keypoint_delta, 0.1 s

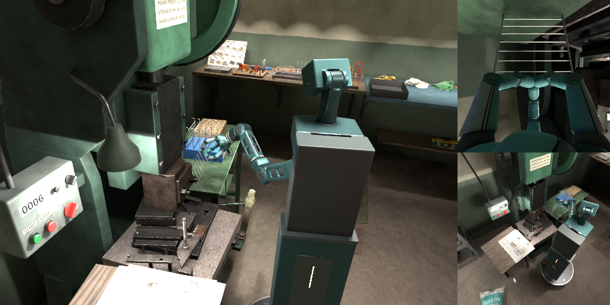R -110 805 1469, -84 47 -29, 6 -44 -89, 0, tips 0 -7 136, 6 4 137, -8 5 137. Base. Camera 1754, 1 47 88, 100 -3 0

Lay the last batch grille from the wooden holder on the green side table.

R520500507521532506518533506t500504497i493496495m509495494 B500500500
